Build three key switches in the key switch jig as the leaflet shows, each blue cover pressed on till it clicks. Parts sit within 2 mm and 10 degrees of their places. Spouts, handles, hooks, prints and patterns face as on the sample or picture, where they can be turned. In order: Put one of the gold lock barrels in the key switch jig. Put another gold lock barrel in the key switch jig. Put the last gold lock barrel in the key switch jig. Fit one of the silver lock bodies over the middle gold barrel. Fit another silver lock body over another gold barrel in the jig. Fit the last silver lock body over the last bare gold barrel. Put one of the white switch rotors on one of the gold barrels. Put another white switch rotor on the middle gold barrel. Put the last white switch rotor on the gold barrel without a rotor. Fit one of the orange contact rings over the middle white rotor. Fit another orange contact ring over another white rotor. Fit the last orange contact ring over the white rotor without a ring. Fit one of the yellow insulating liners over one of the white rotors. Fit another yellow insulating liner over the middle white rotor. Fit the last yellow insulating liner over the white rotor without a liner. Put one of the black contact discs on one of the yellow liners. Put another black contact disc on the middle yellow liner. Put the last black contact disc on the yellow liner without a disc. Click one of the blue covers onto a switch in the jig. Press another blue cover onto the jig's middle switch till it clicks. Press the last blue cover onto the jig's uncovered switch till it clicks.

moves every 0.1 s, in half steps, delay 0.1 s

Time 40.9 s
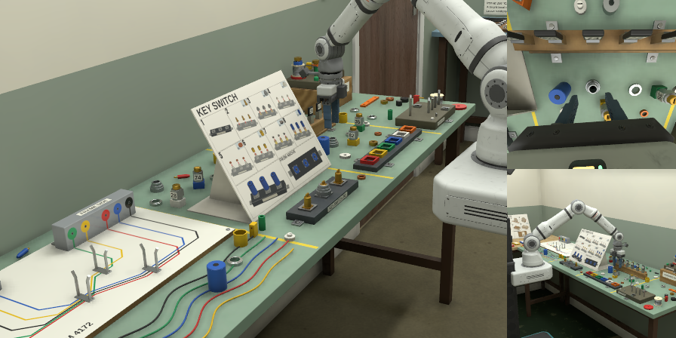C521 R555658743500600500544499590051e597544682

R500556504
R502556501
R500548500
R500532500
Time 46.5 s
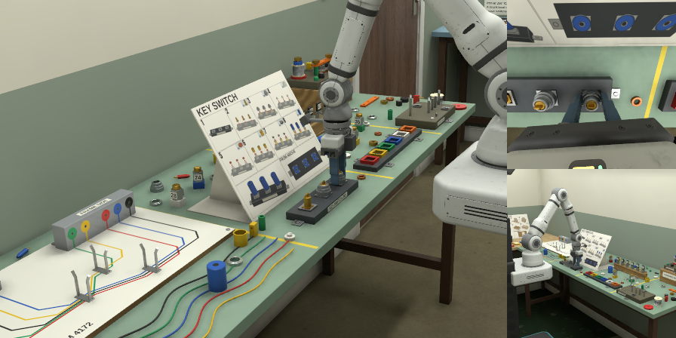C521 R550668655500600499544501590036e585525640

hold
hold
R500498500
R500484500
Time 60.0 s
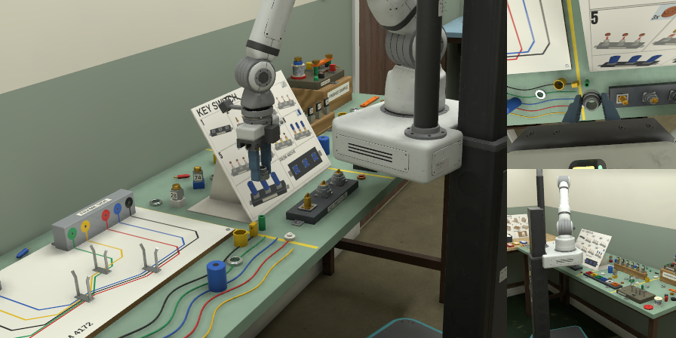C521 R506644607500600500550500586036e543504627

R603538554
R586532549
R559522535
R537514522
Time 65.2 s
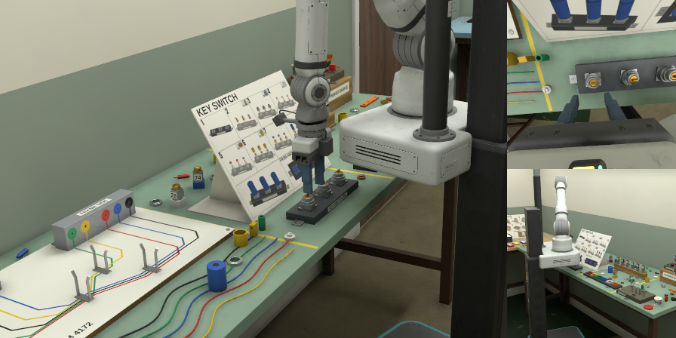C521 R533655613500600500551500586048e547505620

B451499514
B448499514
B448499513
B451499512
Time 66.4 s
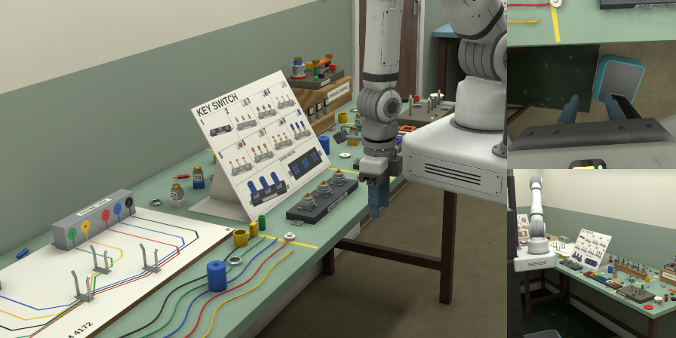C521 R564655578500600500547500588048e577505586

hold
hold
R488498504500506500489 B500500500
R472498506500512500500
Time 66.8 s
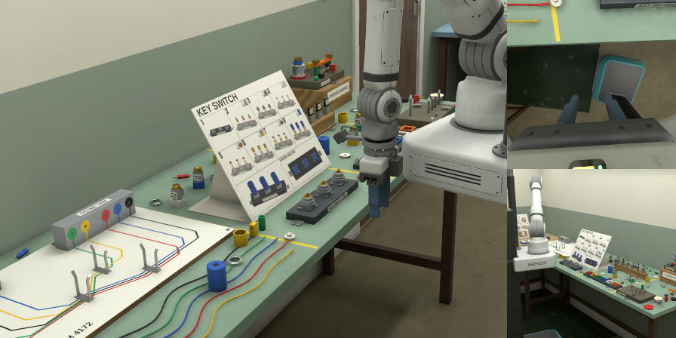C521 R564655578500600500547500588048e577505586

R443496513500524500500
R417496518500534500500
R393496523500544500500
R381498527500550500500
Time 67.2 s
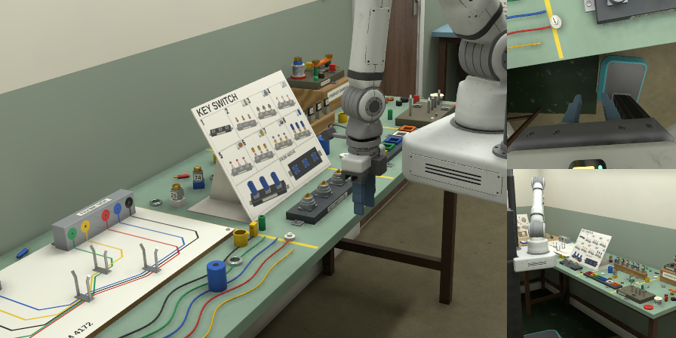C521 R554654580500600500560500580037e574506590

R378502528502552501500
R381506527501550503500
R398512523501542503500
R419514518500534500500
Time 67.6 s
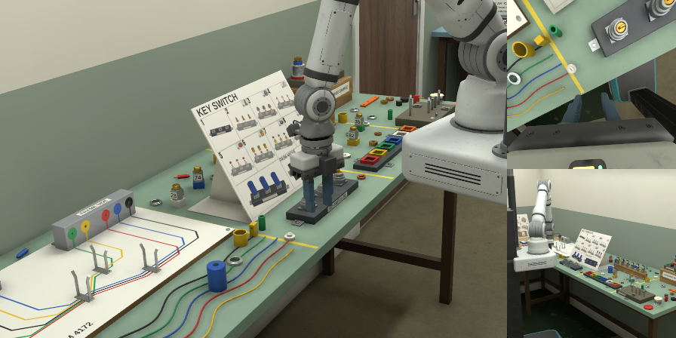C521 R530655585500600500584500555037e565511597

R445512512500524500500
R465506507499514502500
R484502502501506503500
R496500500
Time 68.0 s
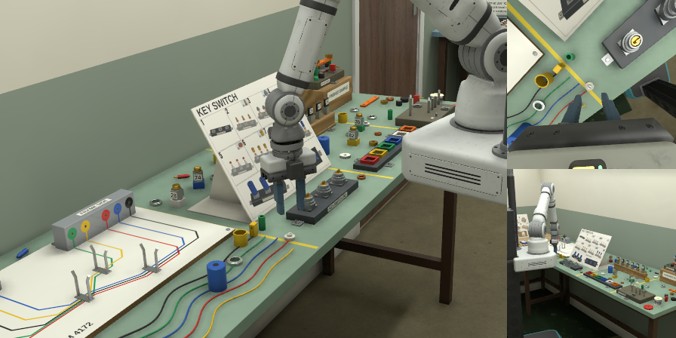C521 R517657588500600500592500538037e559516600

R500500500500500500500
hold
hold
hold
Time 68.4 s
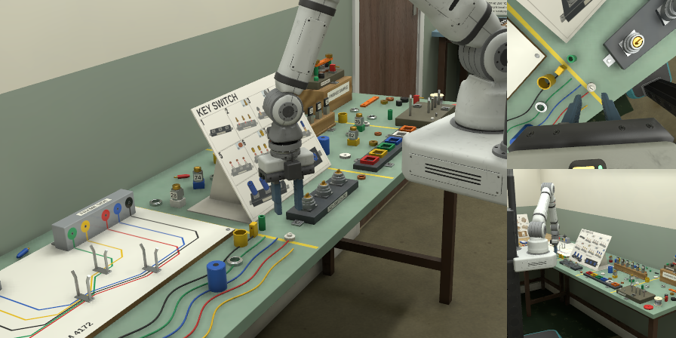C521 R516657589500600500593500538037e558517600

R501514498
R501532498
R498550499
R498558499
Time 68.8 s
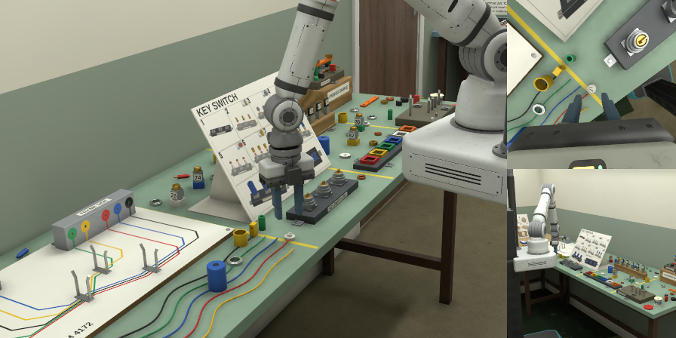C521 R516661588500600500593500538037e557519599

R500558500
R502548501
R500532500
R500518500
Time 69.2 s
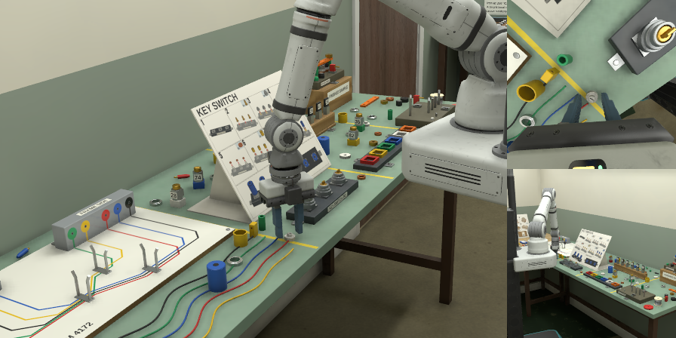C521 R516672588500600500593500538037e551527598

R500508500
hold
hold
R502500501500500500479
hold
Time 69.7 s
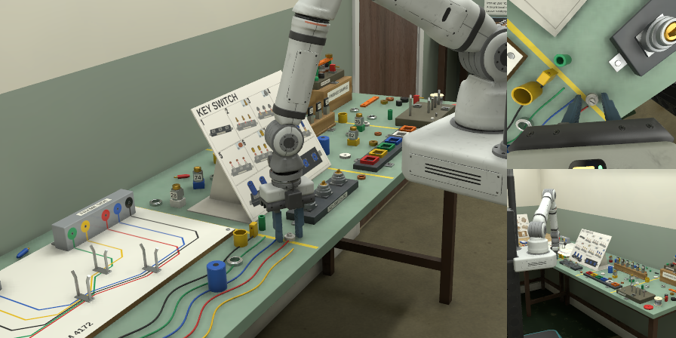C521 R516674588500600500593500538037e550529597

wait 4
R500498500500500500492
hold
hold
hold
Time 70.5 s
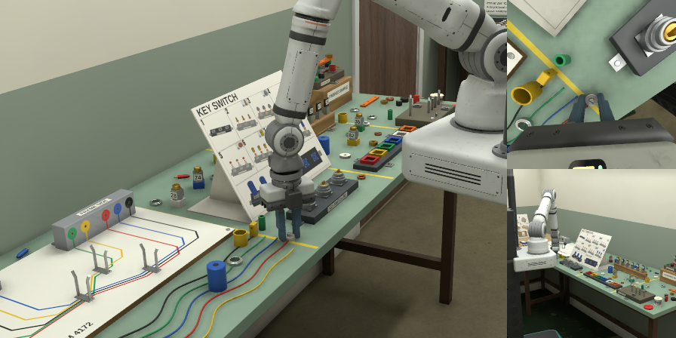C521 R516673588500600500593500538023e550529598

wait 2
R500488500
R500470500
R500442500
R500422500
R501418503500496500500
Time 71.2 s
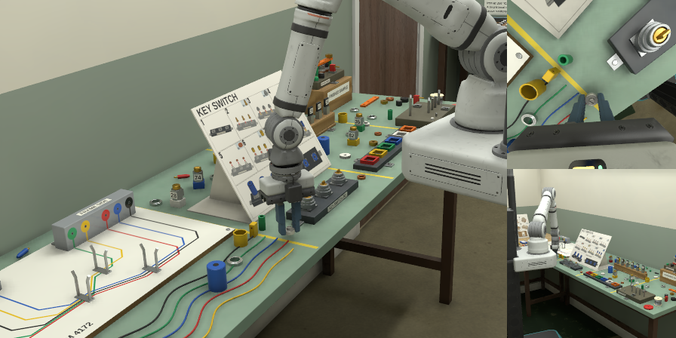C521 R516668588500600500593500538023e553524598

R503432508500490500500
R508458518501476498500
R510480528501462498500
R518494540500448500500
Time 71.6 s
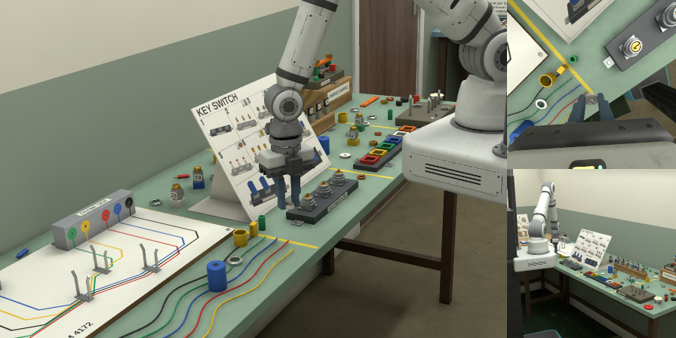C521 R517654590500600500589500545023e560514601

R520498547500440500500
R522500552500434500500
R521500554500432500500
R521500554500430500500
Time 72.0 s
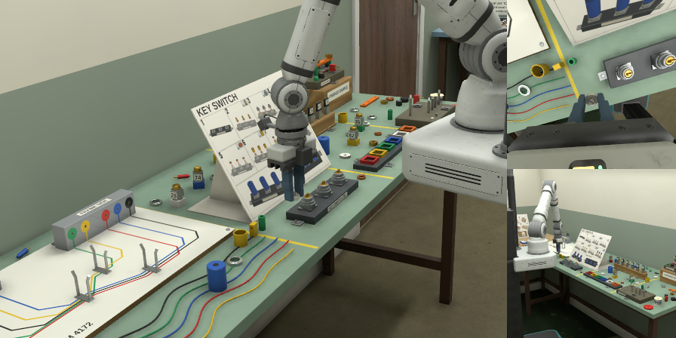C521 R520653599500600500565500576023e561512606

R522498552500430500500
R522500552500432500500
R521500550500434500500
R517500544500442500500
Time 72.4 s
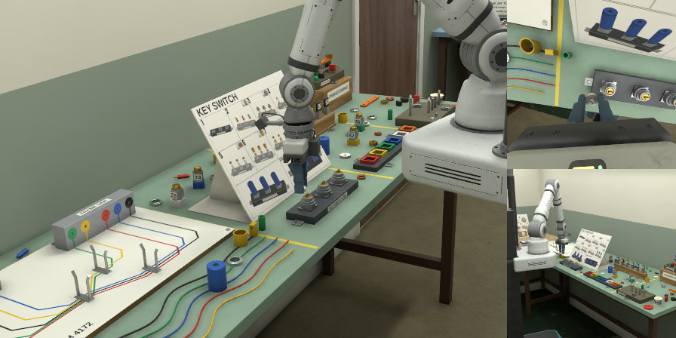C521 R525653610500600500522500598023e563510613

R516500535501452498500
R510500524501468498500
R505500515500480500500
hold
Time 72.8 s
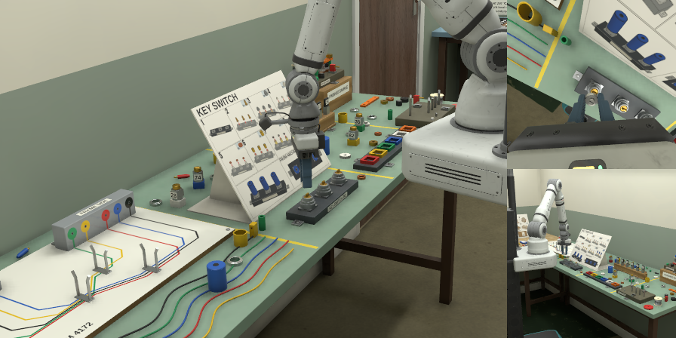C521 R528654617500600500488500599023e563509618

R501498503500496500500
hold
hold
hold
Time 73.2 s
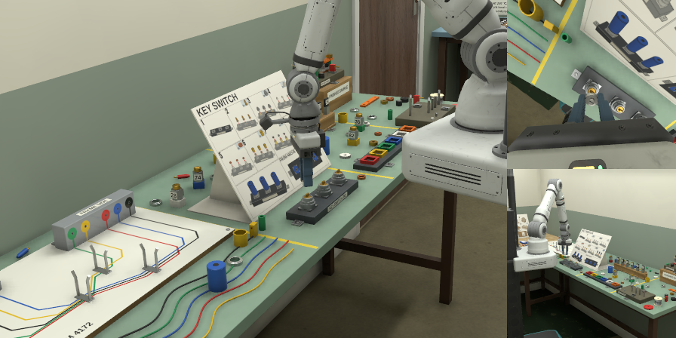C521 R528653618500600500484500599023e563509619

R500510500500502500500
R500518500500504500500
R499524502
R499524502
R502524501
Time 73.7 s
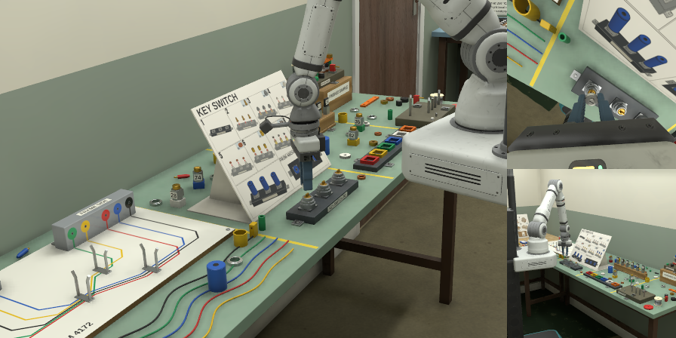C521 R528656618500600500485500599023e561511619

R500520500
R500516500
R500510500
hold
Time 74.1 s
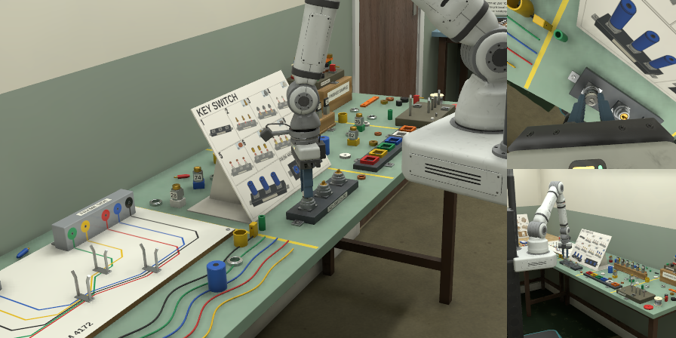C521 R528661618500600500486500599023e558514619

hold
hold
R500500500500502500512
hold
R500500500500500500500
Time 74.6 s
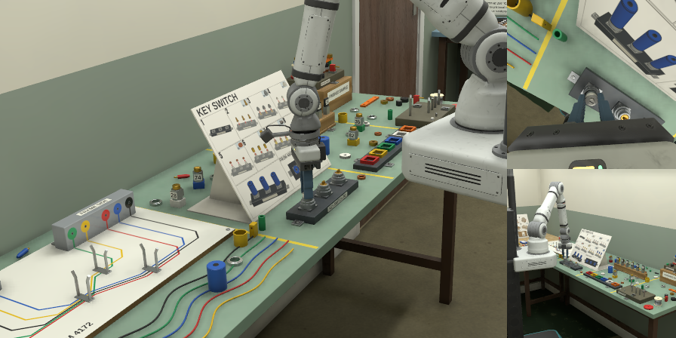C521 R528661618500600500486500599023e558515619

hold
hold
hold
R500490500
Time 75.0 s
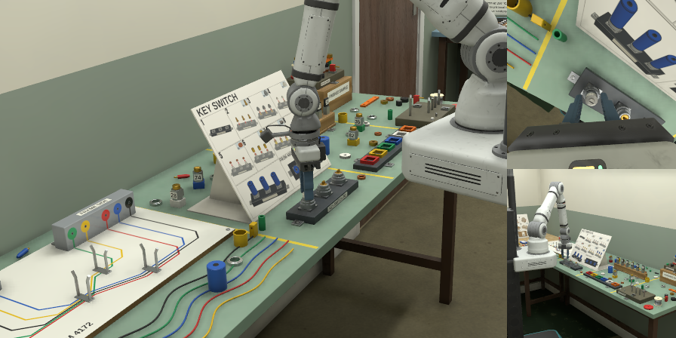C521 R528661618500600500486500599035e558515619

R500476500
R499452502
R500428506
R500424526500502500503
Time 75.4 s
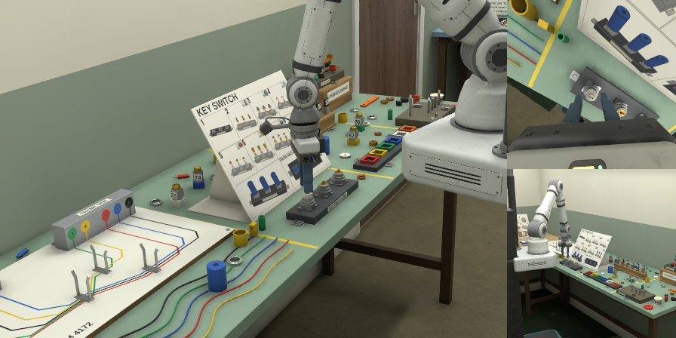C521 R528655619500600500486500599035e561511619

R502440557500504500500
R505458593500506500500
R511466621500508500500
R520466634500510500500
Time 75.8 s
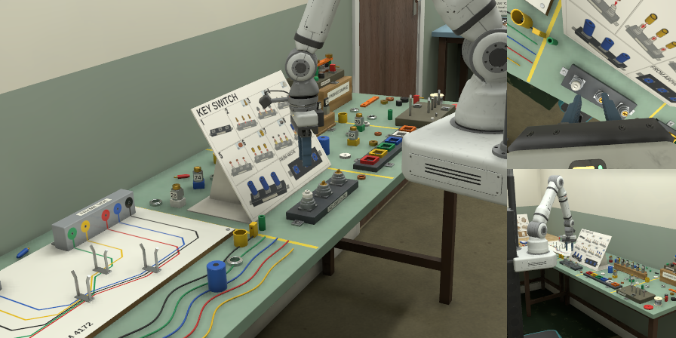C521 R528643632500600500489500599038e571503625

R530468638500510500500
R536468638500508500500
R539468637502508501500
R539468637503510499500
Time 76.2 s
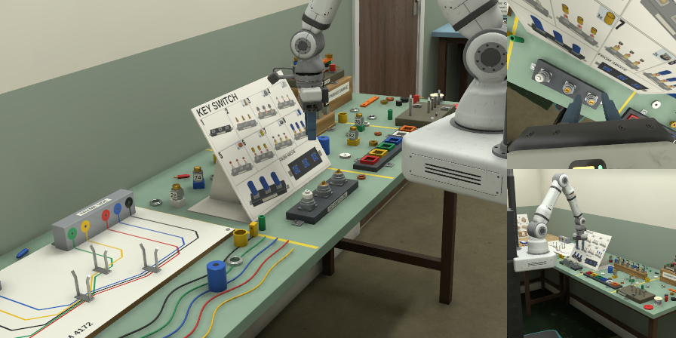C521 R535637660500600499495501600038e579500639

R539468637503510499500
R536470638501508498500
R533470639500508500500
R525478643502510501500
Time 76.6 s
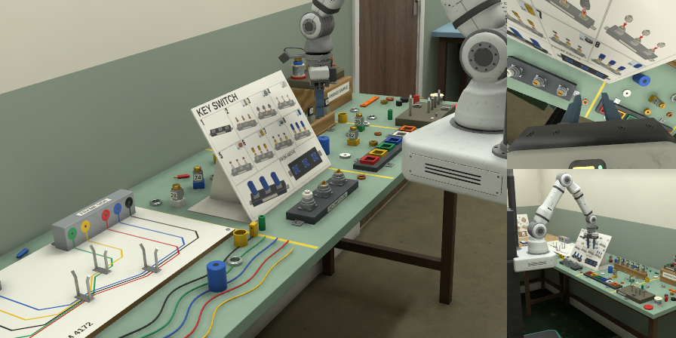C521 R542630687500600499502501600038e587499651

R516490645503510499500
R502504646501510498500
R486516644501508498500
R469524639502508501500
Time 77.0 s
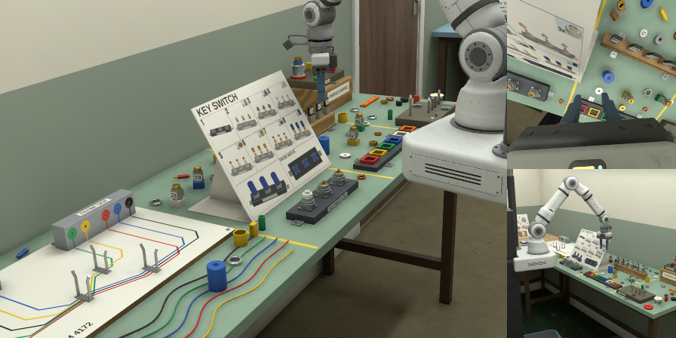C521 R545628716500600499509501600038e590504665

R451530634502510501500
R435536627502510501500
R419538618502510501500
R410546601502508501500
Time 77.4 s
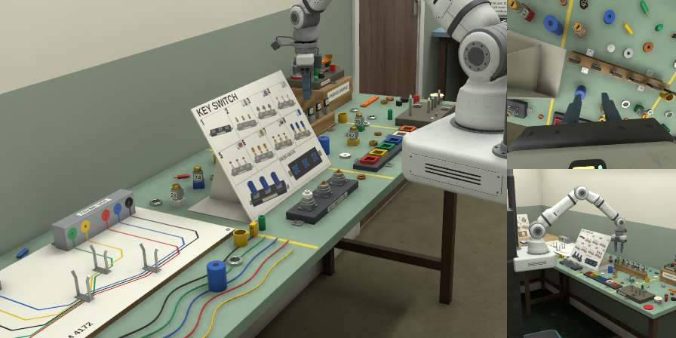C521 R535634743500600499515501599038e583520681

R411560584502508501500
R425576562
R445586540502504501500
R466576520
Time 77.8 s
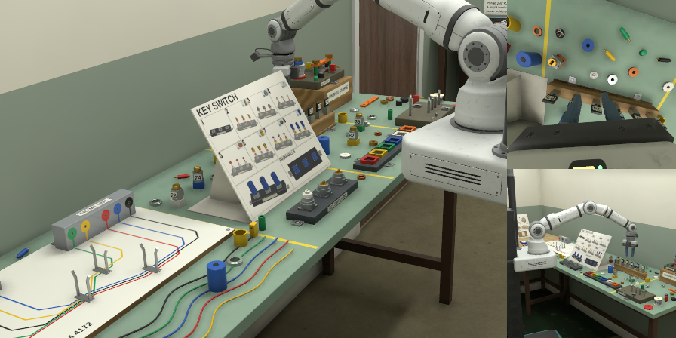C521 R519647759500600499519501598038e573546692

R482556508502502501500
R490532502
hold
R498504499
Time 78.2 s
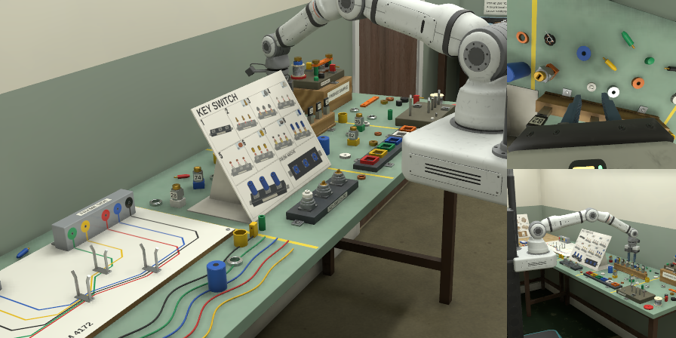C521 R516657760500600500521500598038e570560695

hold
hold
R501514498
R503530499
R503550499
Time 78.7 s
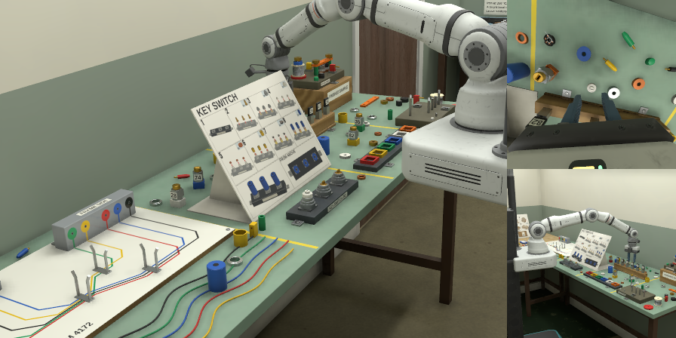C521 R516658760500600500521500598038e570561695

R502558501
R503558499
R501548498
R500532500
